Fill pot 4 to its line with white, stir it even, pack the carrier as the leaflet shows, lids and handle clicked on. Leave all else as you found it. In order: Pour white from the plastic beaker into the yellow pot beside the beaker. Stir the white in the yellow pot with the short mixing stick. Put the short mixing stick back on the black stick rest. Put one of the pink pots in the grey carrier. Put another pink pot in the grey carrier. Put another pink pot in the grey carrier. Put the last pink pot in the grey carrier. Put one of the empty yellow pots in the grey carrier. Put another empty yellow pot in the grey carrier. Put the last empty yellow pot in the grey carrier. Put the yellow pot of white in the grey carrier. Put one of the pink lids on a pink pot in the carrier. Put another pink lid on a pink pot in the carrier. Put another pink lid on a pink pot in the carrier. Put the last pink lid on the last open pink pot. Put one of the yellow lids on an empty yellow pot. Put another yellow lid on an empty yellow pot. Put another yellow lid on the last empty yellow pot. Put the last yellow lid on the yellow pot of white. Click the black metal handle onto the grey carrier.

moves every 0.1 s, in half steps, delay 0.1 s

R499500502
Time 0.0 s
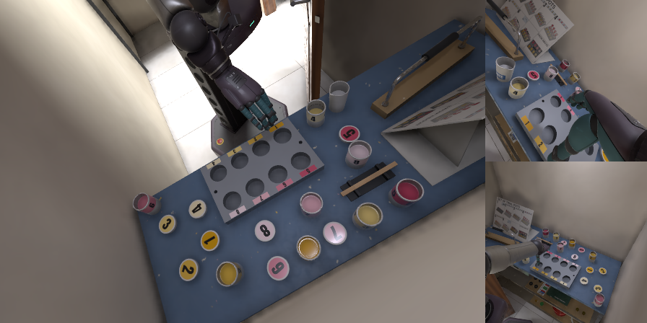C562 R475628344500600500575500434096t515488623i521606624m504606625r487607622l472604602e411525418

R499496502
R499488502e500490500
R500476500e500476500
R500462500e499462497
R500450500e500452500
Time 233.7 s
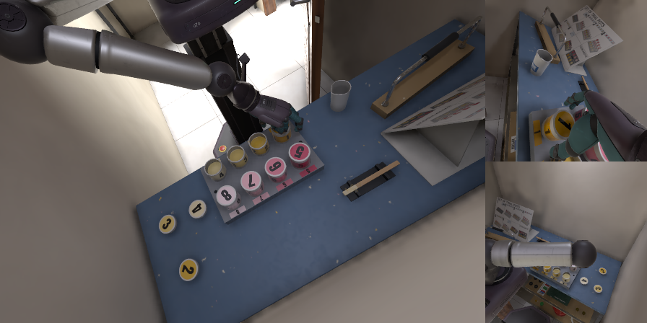C562 R488650344500600500597500477086t515496625i524597626m506597625r490541564l478540558e393543338

R454426443500516502500l501500501e492382541
R438456417500522500500
R424488403500526500500
R418508394500528500500
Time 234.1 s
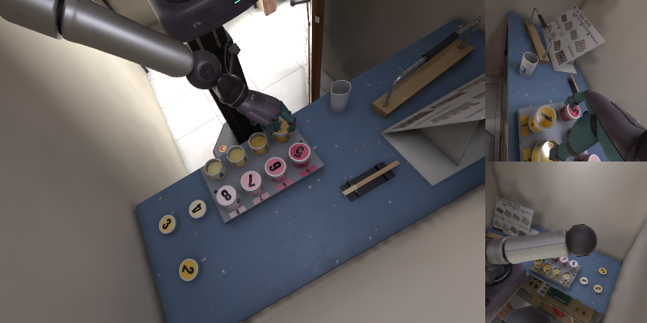C562 R482638336500600500595500470088t515495624i524598626m506598625r490541566l479540559e392524344

R416516393500528500500
R416520393500528500500
R416520393498528500500
R416520393498528500500
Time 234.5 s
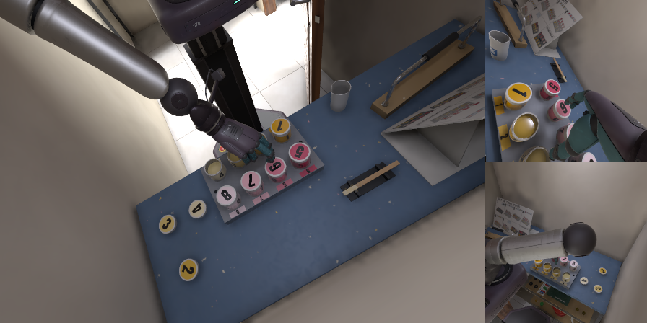C562 R468640317500600501589500454088t515495624i524598626m506598625r490541566l479540559e390520348

R415520395498528500500
R416520393500528500500
R418520394500528502500
R418518394500530502500e525510474
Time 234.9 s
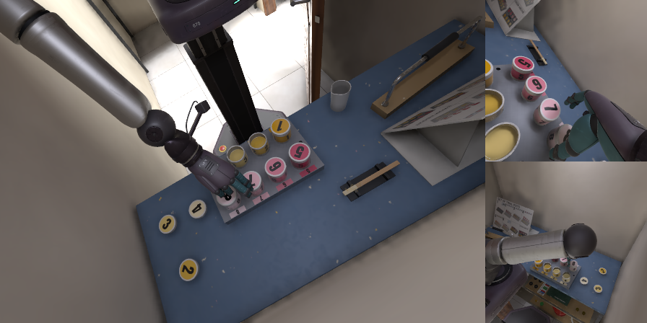C562 R453644298500600500580500440088t515495624i524598626m506598625r490541566l479540559e390521347

R420518394500530502500e525516472
R418518394498528500500e530520469
R418518394498528500500
R418518394498528500500
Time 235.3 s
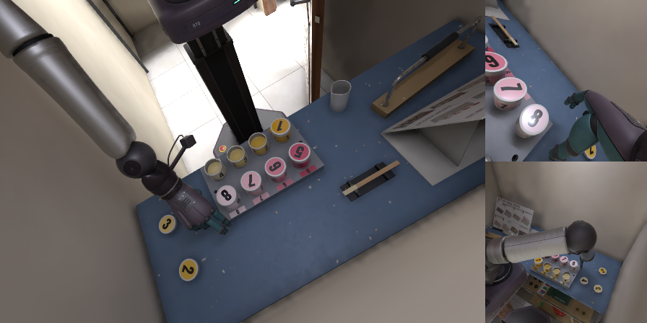C562 R439648280500600501569501427088t515495624i524598626m506598625r490541566l479540559e395523342

R417518395498528502500
R417518395498528502500
R424526403500526502500
R436540417500522502500
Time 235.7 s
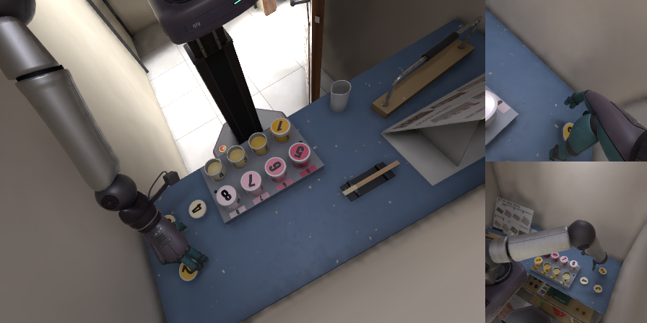C562 R424651261500600500556500417088t515495624i524598626m506598625r490541566l479540559e402530335

R454552441500516502500
R474560467498510502500
R488550488
R496532499
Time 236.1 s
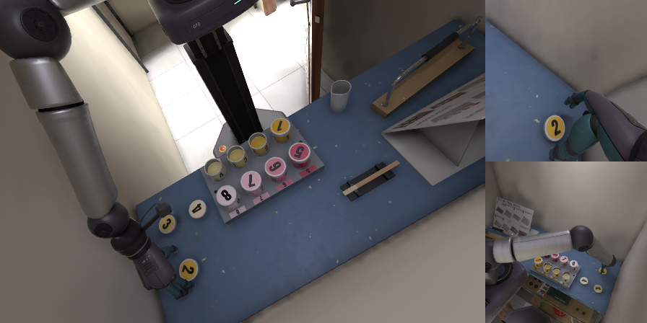C562 R415659249500600501546501411088t515495624i524598626m506598625r490541566l479540559e407542330

hold
hold
hold
hold
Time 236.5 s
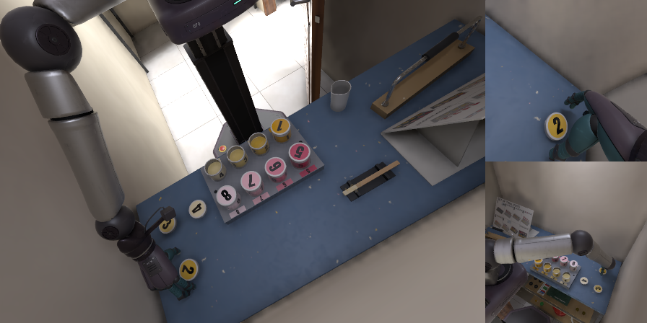C562 R415664248499600500546500411088t515495624i524598626m506598625r490541566l479540559e406546330

R502512502t500510500i500490500m500495500
R502528502500502498500
R504540503t500504499i500497499m500495500
R504540503t500502499i500498499m500495500
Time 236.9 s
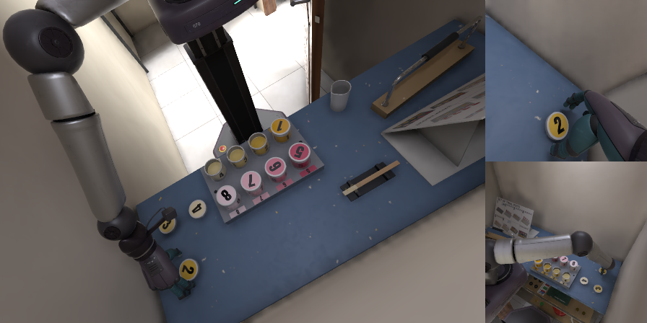C562 R415666248500600500545500411074t515503625i524590626m506594625r490541566l479540559e406548330

R502528502t500502500i500499500m500498500
Rt501513501i499493501m500494500r500500498l500500499
Rt500501500i500499500m500498500r500499500l500499501
R502498502i500501500
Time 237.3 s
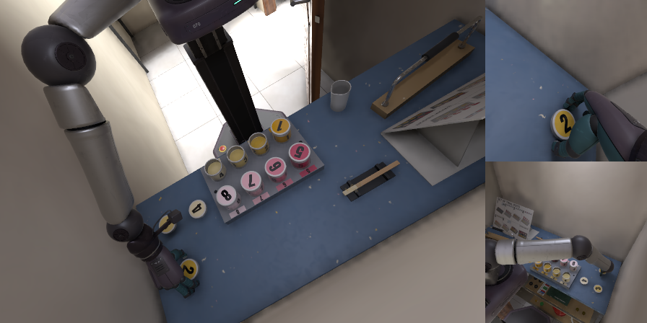C562 R415671248500600500545500411066t515508624i524587626m506590625r490541566l479540559e407554329

Rr500500501l500500501
hold
hold
Rt500506500i500496500m500495500
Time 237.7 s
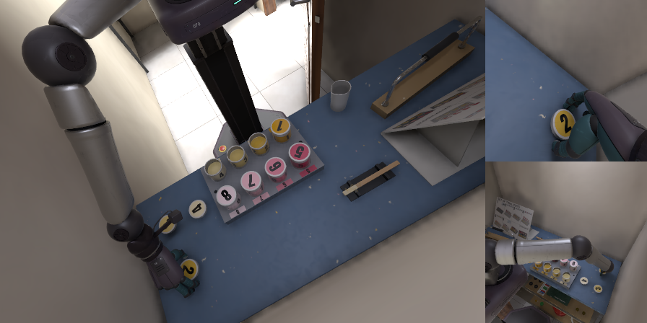C562 R415671248500600500545500411068t515506624i524588626m506588625r490540566l479539560e407554329

R500498502498498500500
Rt500506500i500496500m500495500
Rt500505500i500496500m500495500
Rt500505500i500496500m500495500
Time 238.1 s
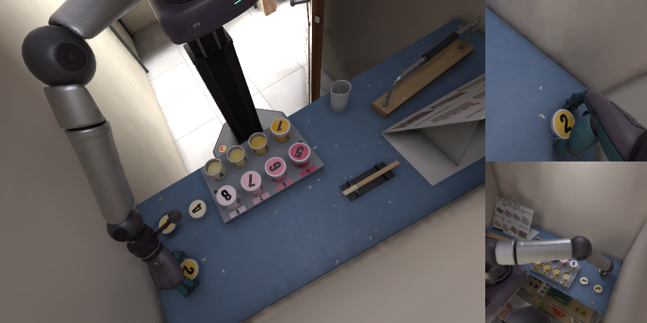C562 R415671248500600500545500411058t515511624i524584626m506584625r490540566l479539560e406554330

Rt500499500i500495500m500499500
Ri500499500m500501500
Rt501512499i500496499m500495499r500500499l500500499
Rt502525497i499491499m500488498r500500497l501500497
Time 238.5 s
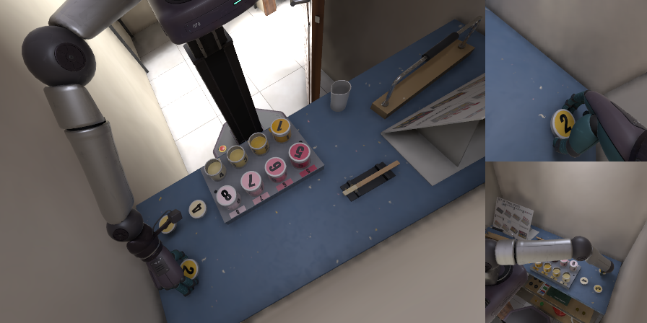C562 R415671248500600500546499411055t515511624i524581626m506582625r490540566l479539560e406554330

Rt502533493i499485498m500484496
Rr500500497l501500497
Rt502532492i498483498m500482496r500500497l501500497
Rr500500497
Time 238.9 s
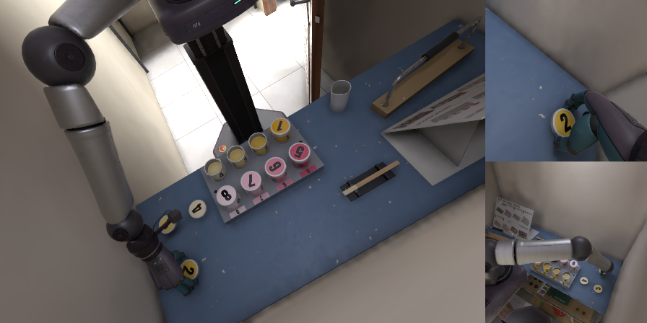C562 R415671248500600500546500411050t515515624i524581625m506581625r490540563l479539557e406554330

Rr500500497l500500498
R501484504
R501460504r500501497l500500498
R504426509
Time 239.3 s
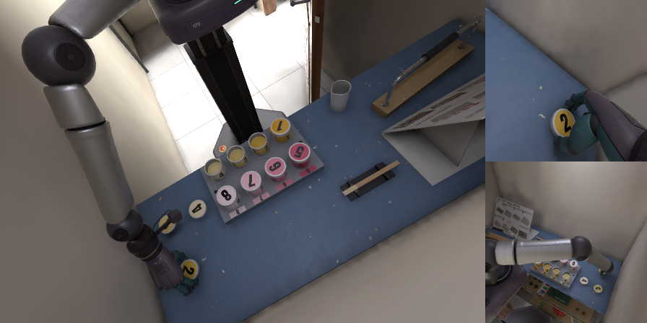C562 R415671248500600500546500411050t515515624i524580626m506580625r490540560l479539554e406553330

R511396518500496502500e500394510
R527390542500492500500r499501499l500501499e494380521
R542402569500486500500
R558430594500480500500
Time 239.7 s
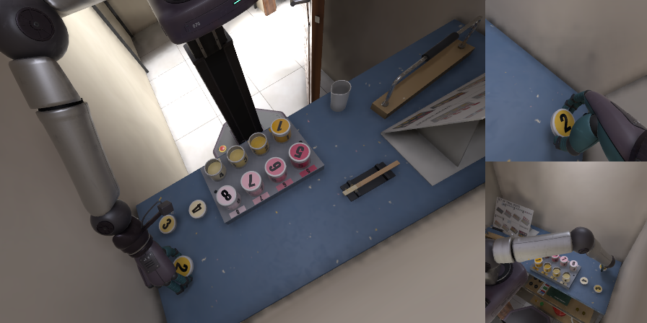C562 R417656251500600499547499412050t515515625i524580626m506580625r490541557l479540552e405538332

R568454608502476500500r500501499l500501499
R573472615502474500500
R576480618502474498500
R576484620500474498500
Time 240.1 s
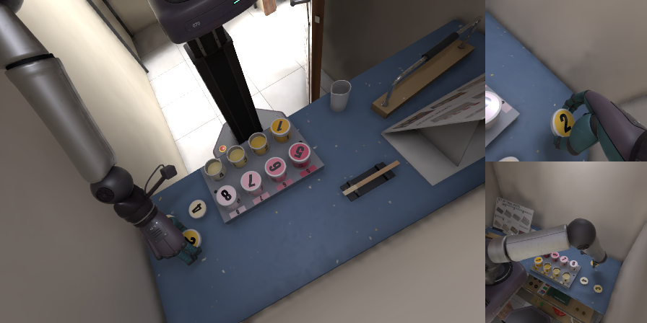C562 R427647268499600499558500418050t515515625i524580626m506580625r490542556l478541551e398524340

R576484620500474498500
R574484619500476500500
R574484617500476500500
R574486617500476500500
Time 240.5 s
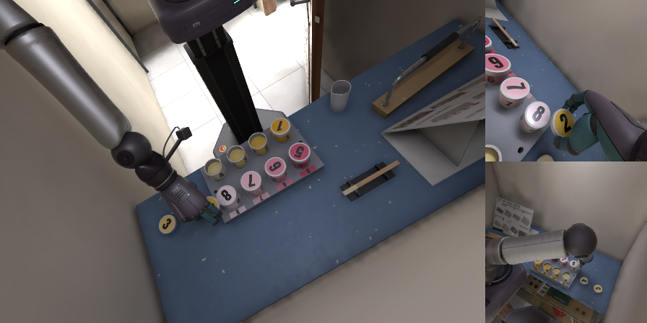C562 R440644288500600499569500428050t515515625i524580626m506580625r490542556l478541551e389521348

R574486617500474498500
R576486620502474498500
R576484620502474500500
R574484619500474500500e481516515
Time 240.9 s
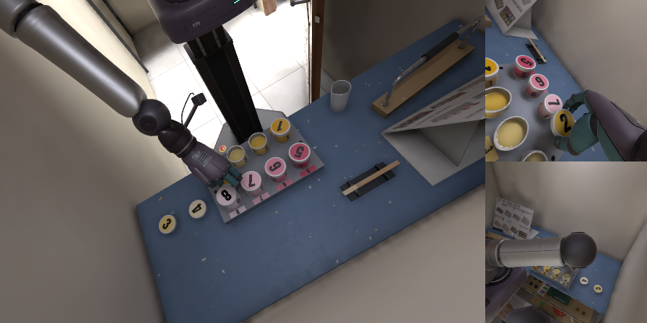C562 R453642308500600499579499439050t515515625i524580626m506580625r490542556l478541551e383522354

R574486617500474500500e480524511
R566498608500478498500e481542503
R556518592500482500500e483562491
R541538564500486500500e482574487
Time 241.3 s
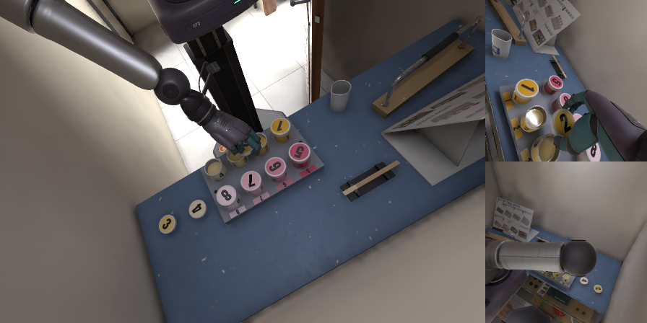C562 R465640328500600499588500452050t515515625i524580626m506580625r490542556l478541551e380526355

R524550537
R509544516
R503526507
hold
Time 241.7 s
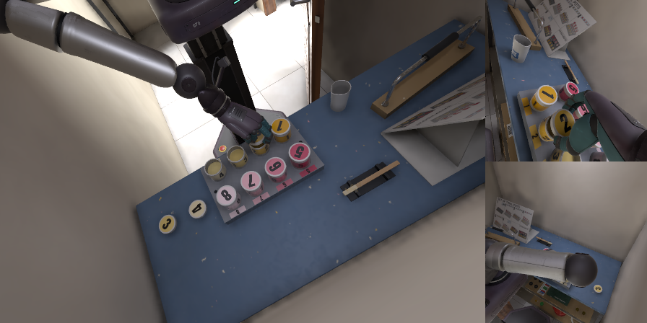C562 R471647336500600499590500457050t515515625i524580626m506580625r490542556l478541551e378538353

hold
hold
R500500502
R500504500502500498500
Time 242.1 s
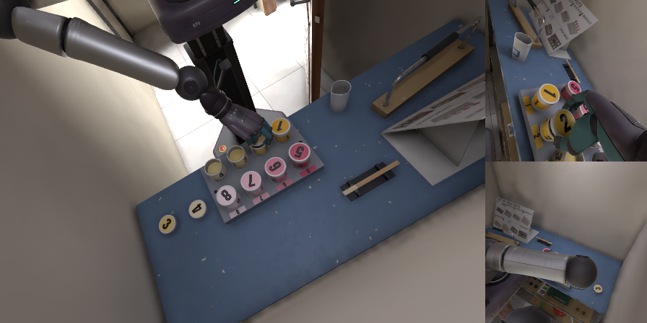C562 R471648336500600499590500457050t515515625i524580626m506580625r490542556l478541551e377540353

R498508500
R498512500
R500514500
R500514500
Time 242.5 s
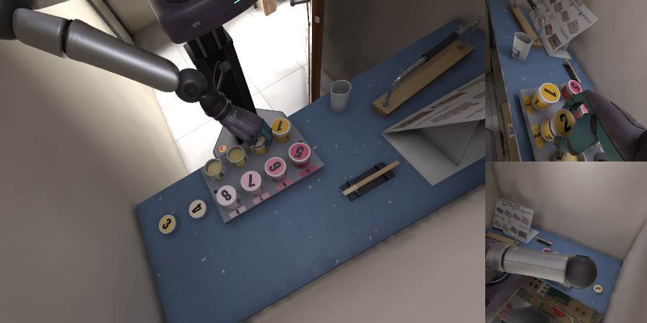C562 R470650336501600500590500457050t515515625i524580626m506580625r490542556l478541551e378540353

R500512502
R500508502
hold
hold
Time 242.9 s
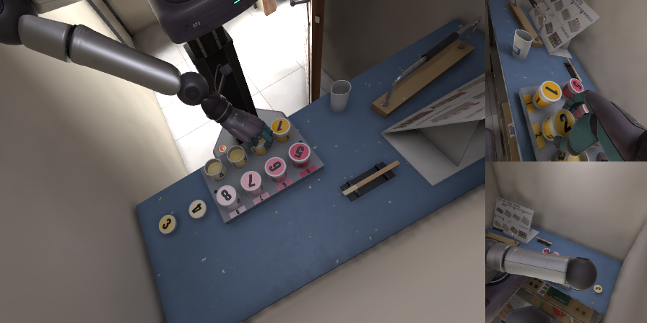C562 R470652336501600501590500457050t515515625i524580626m506580625r490542556l478541551e377543353

R502502502
R502506502498500500500
R502510502
R500514502
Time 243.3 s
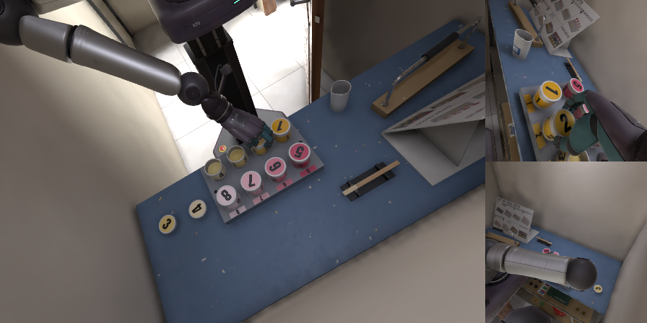C562 R470652336501600500590500457050t515515625i524580626m506580625r490542556l478541551e377543353

R500518500
R500522500
R500526500
R498530502
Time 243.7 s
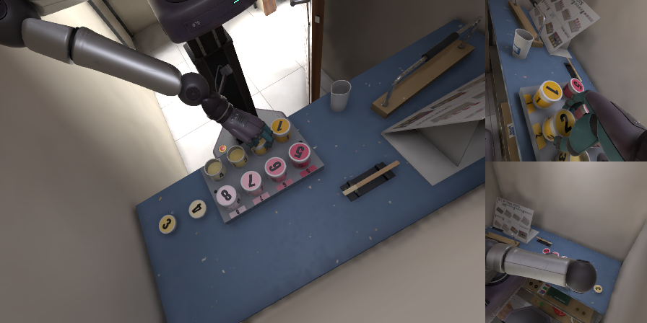C562 R471653336501600500590499457050t515514624i524580626m506579625r490542556l478541551e377545353

R502500500
R500498500
hold
hold
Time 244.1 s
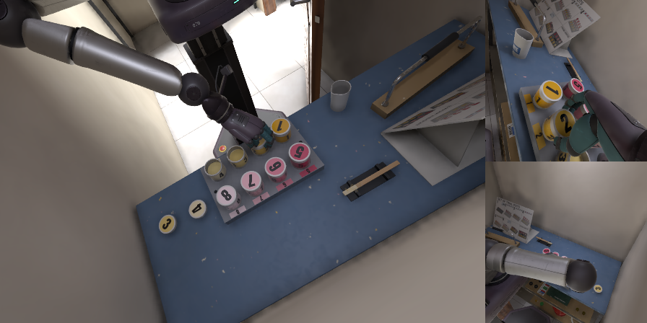C562 R471653336501600500590499457050t515514624i524579626m506579625r490542556l478541551e377544353

hold
hold
R498500502t502529494i499487498m500487497r500501499
R498498502t501512499i499495500m500494499r500501500
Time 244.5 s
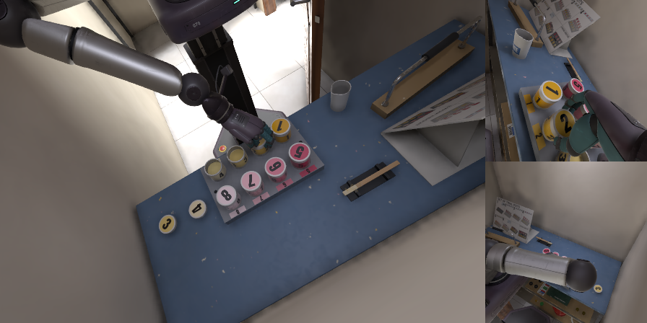C562 R471653336501600500590499457050t515514624i524579626m506579625r490542556l478541551e377544353

Rt500499500i500501500m500501500r500499500
Rt500497500i500503500m500503500r500499500
Rt500496500i500504500m500504500
Rt500486499i500514499m500514500r500500503l500500502
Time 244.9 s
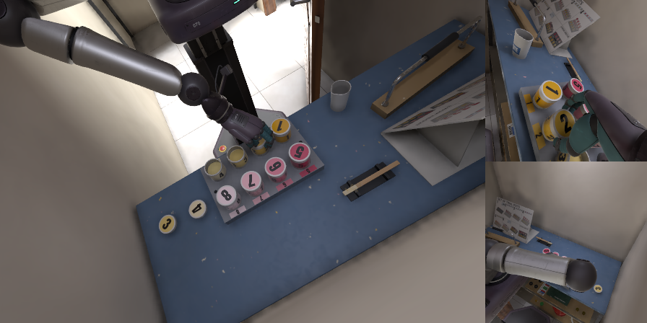C562 R470653336501600500590499457055t515511624i524581626m506581625r490542556l478541551e377544353

Rt500489500i500511500m500512500r500499504l500499503
Rt500493500m500507500r500499507l501498506
Rt500499500i500501500l500499504
R500486502t500495500i500505500m500505500r500500504l500500503
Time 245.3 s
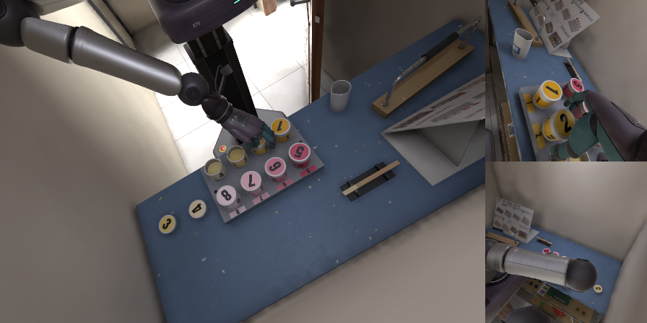C562 R470653336501600500590499457079t515500624i524593626m506593625r490541561l478540554e377544353

R498462500l500500502
R484442489500504500500r500500502l501499502
R456434472500512500500l501500502
R428448450500520500500
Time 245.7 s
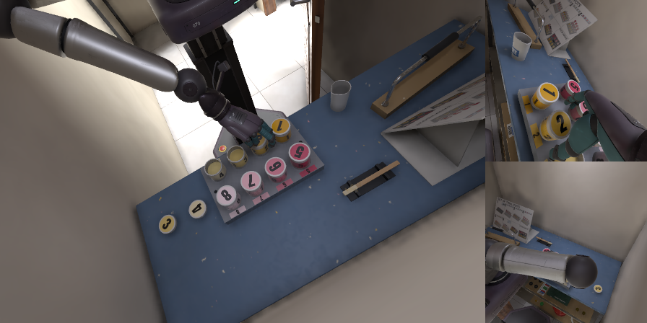C562 R470648335501600500590499457088t515495624i524598626m506598625r490541565l478539558e378537354

R406474436500526500500l500500501
R395496428500528500500
R392506425500530500500
R390508423500530502500
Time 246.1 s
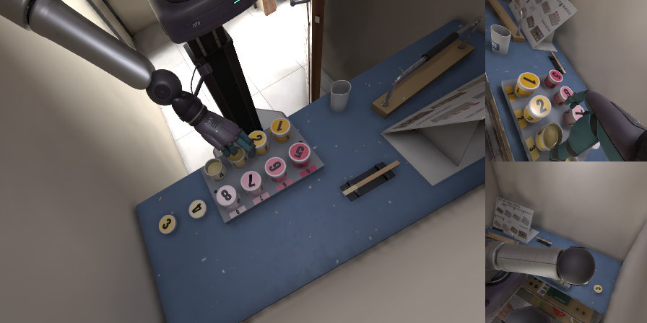C562 R455642325501600500583499445089t515495624i524598626m506598625r490541566l479539560e376525361

R390510425500530502500
R392510423500528502500
R392510425500530500500
R392510423500530500500
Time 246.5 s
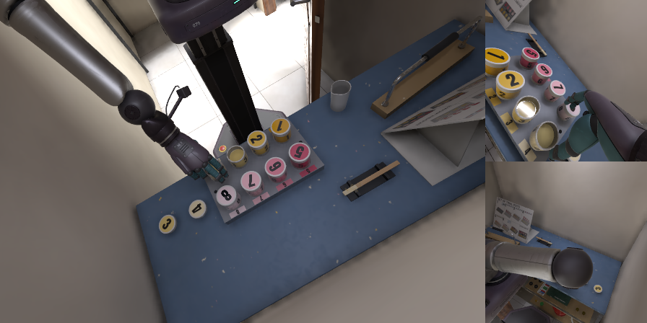C562 R436643312500600500573500431089t515495624i524598626m506598625r490541566l479539560e375522365

R392510425500530500500e508498489
R392510423500530502500
R392508423500530502500
R394512426500528502500
